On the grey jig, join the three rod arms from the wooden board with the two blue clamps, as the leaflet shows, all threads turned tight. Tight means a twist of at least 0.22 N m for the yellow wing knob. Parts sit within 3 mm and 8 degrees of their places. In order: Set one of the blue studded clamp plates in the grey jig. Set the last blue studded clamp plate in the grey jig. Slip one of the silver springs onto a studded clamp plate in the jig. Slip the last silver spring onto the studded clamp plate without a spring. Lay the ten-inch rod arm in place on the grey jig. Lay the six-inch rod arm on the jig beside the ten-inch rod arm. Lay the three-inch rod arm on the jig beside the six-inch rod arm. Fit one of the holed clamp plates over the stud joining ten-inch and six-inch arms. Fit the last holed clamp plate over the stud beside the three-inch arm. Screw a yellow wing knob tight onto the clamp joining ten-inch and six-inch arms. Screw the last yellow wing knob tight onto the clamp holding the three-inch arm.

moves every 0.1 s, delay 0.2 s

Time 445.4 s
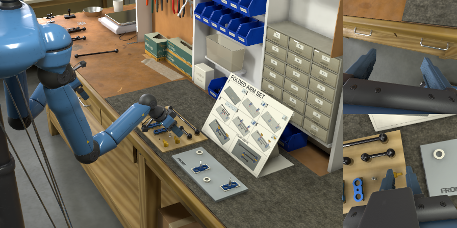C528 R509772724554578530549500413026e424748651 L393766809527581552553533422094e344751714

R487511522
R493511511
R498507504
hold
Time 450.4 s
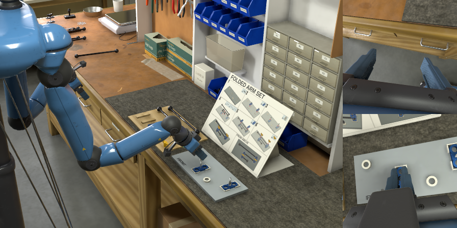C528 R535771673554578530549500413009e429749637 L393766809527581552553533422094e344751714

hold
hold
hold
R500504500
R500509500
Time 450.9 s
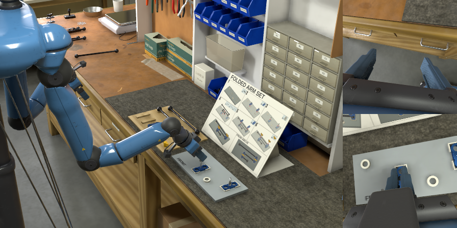C528 R535772673554578530549500413009e429749637 L393766809527581552553533422094e344751714

R500514500
R500516500
R500513499
R499509499
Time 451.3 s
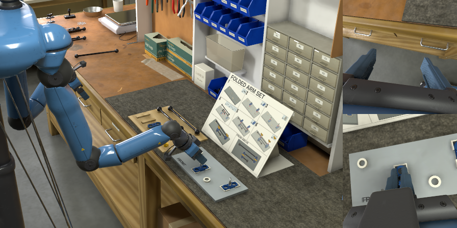C528 R535777673554578530549500413009e428749637 L393766809527581552553533422094e344751714

hold
hold
hold
hold
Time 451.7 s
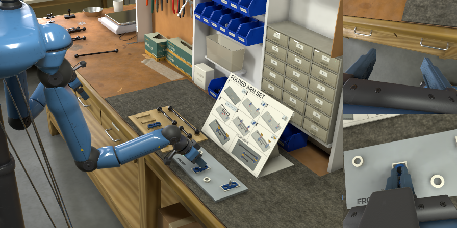C528 R535780672554578530549500413009e427749637 L393766809527581552553533422094e344751714

R500500500500500500513
hold
hold
hold
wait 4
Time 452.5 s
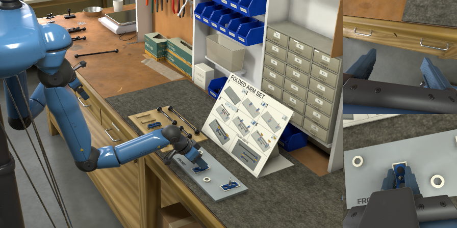C528 R535780672554578530549500413022e427749637 L393766809527581552553533422094e344751714

R497494498
R493489496500500500494
R491485495
R491482497501501500500
R493486507503504502500
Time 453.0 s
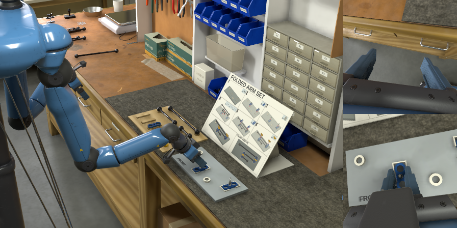C528 R534778672554578530549500413022e426749636 L393766809527581552553533422094e344751714

R495491519505507504500
R494494534508512505500
R492496546511517507500
R490498553512519508500
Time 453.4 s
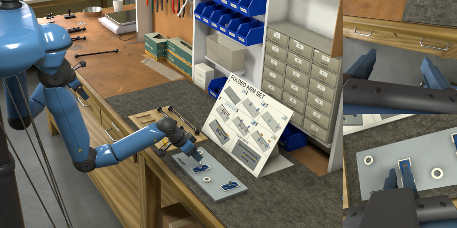C528 R530771676554579530541507409016e426749638 L393766809527581552553533422094e344751714

R489499554513519508500
R489499554513520508500
R489499554513520509500
R489500554514520509500
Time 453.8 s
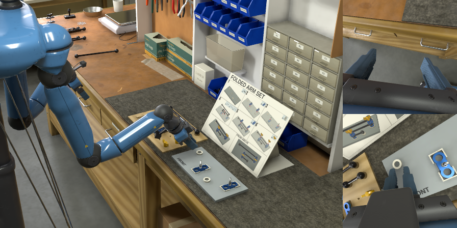C528 R526771697553579529516525404016e428748643 L393766809527581552553533422094e344751714

R490500554514521508500
R490499555513521508500
R489499555513520508500
R489500553513519508500
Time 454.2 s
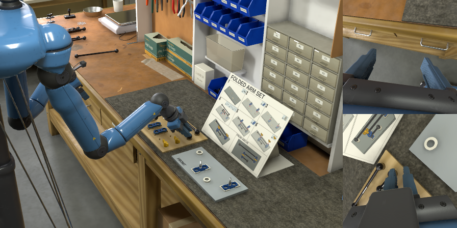C528 R521771724552580529478545414016e434744657 L393766809527581552553533422094e344751714

R490501551513519508500
R490502549512519507500
R490503547511518507500
R491505543511516507500
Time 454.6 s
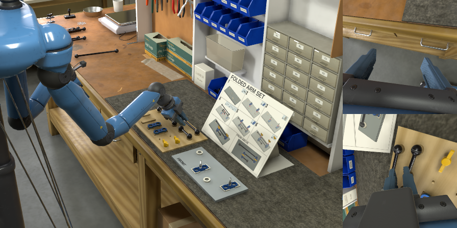C528 R517771747551581528449555434016e438737671 L393766809527581552553533422094e343751714

R493508537510514506500
R495510525506510504500
R497510513503505502500
R499506504502502500500
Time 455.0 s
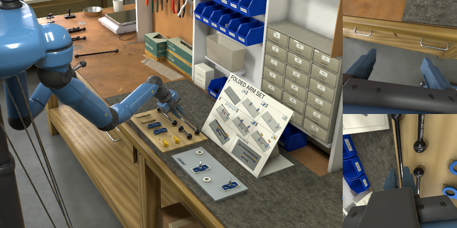C528 R513774765550582528430557457016e440729682 L393766809527581552553533422094e343751714

R500502500
hold
hold
R503504501
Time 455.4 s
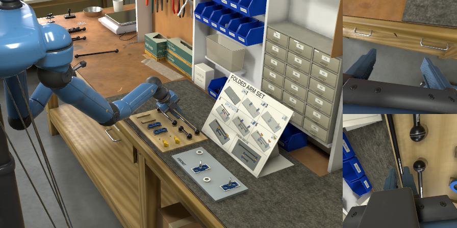C528 R513777768551581528429558460016e440728683 L393766809527581552553533422094e344751714

R506509503
R508513504
R509514504
R507511503
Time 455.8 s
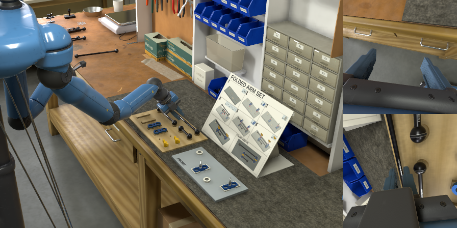C528 R514780768551581528429558460016e442726685 L393766809527581552553533422094e344751714

R504506503
R502503501
hold
hold
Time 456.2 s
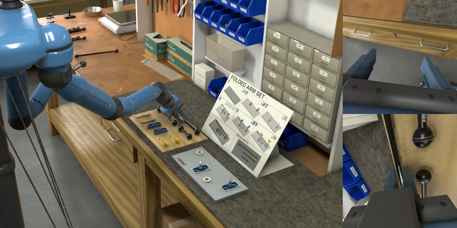C528 R517784770550582528429558460016e444723687 L393766809527581552553533422094e344751714

R500500500500500500484
hold
hold
hold
hold
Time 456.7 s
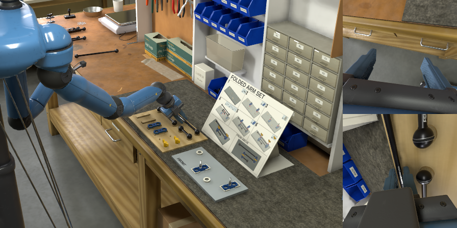C528 R517784770550582528429558460014e444723687 L393766809527581552553533422094e344751714

hold
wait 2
R500493500
R500486499
R501475496
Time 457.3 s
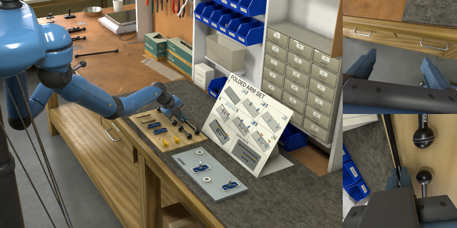C528 R517784770550582528429558460009e444723687 L393766809527581552553533422094e344751714

R503468489
R508470475
R513476461
R516484452
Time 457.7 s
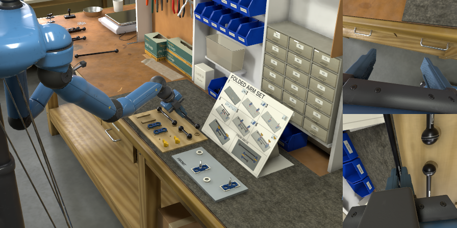C528 R518774768550582529429558460009e443726684 L393766809527581552553533422094e344751714

R517490449
R518495448
R518498447
R517500447
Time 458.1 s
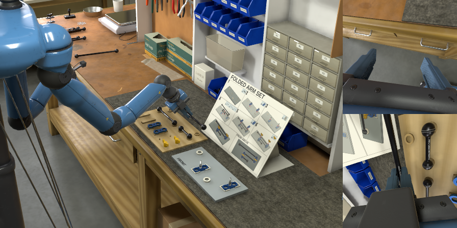C528 R525766745550581529429558460009e443736669 L393766809527581552553533422094e344751714

R517500448
R517500448
R517499447
R517499448
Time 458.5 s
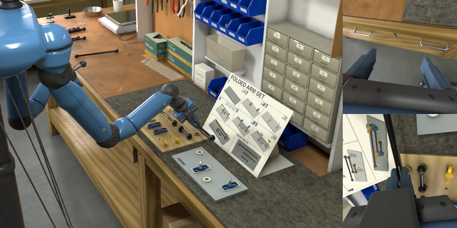C528 R533766722550581529429558460009e442741657 L393766809527581552553533422094e344751714

R517500449
R516500450
R515501452
R515502454
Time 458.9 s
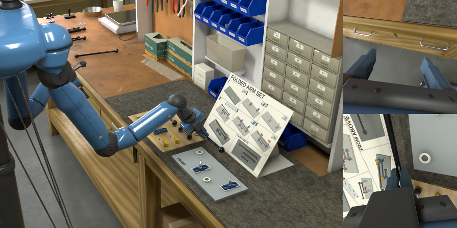C528 R540766702550581529429558460009e442743650 L393766809527581552553533422094e344751714

R514503457
R512505463
R510508470
R505509482
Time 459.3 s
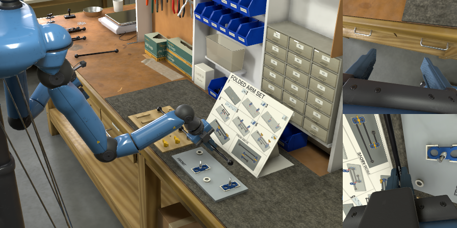C528 R547768680550581529429558460009e444743642 L393766809527581552553533422094e344751714

R501509493
R500506498
hold
hold
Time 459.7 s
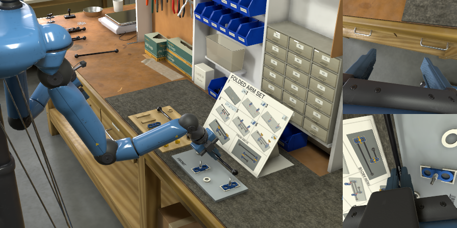C528 R549772673550582528429558460009e444744640 L393766809527581552553533422094e344751714

hold
R500505501
R499512501
R499518500
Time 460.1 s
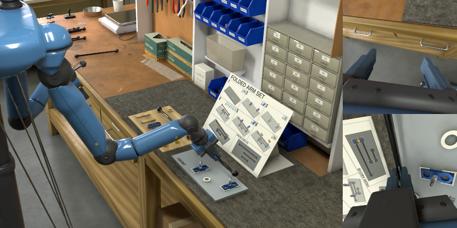C528 R549772673551581528429558460009e443744640 L393766809527581552553533422094e344751714

R500520500
R500516500
R499510500
R499504500
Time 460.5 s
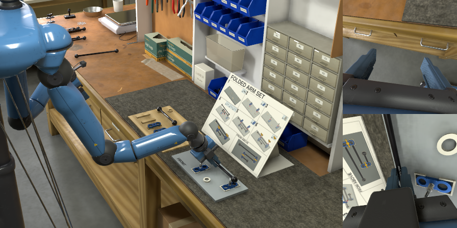C528 R549781673550582528429558460009e442744639 L393766809527581552553533422094e344751714

hold
hold
R500500500500500500510
R500500500500500500506
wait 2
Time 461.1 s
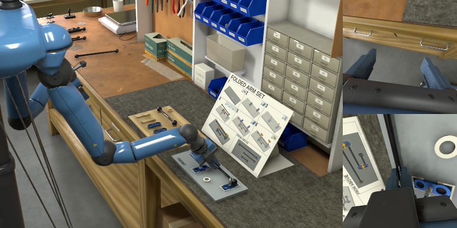C528 R549782673551581528429558461009e442744639 L393766809527581552553533422094e344751714

hold
hold
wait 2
R496494498
R493489496
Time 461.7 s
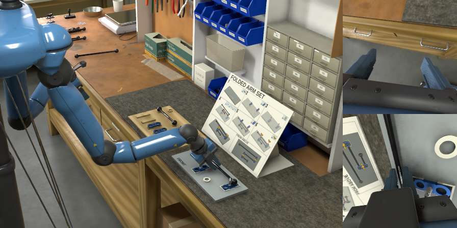C528 R549782673551581528429558460015e442744639 L393766809527581552553533422094e344751714

R493485498
R493483503
R490486516
R485491529
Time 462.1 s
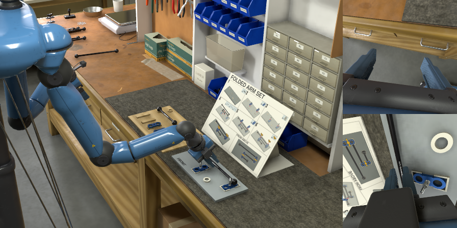C528 R546776673551581528429558461015e440745639 L393766809527581552553533422094e344751714

R480494540
R476496547
R475498550
R475499549
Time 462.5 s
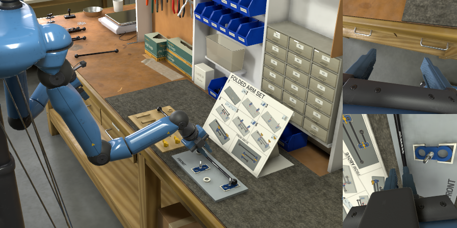C528 R537773689551581528429558461015e436746643 L393766809527581552553533422094e344751714

R475499549
R475499549
R475500550
R475500550
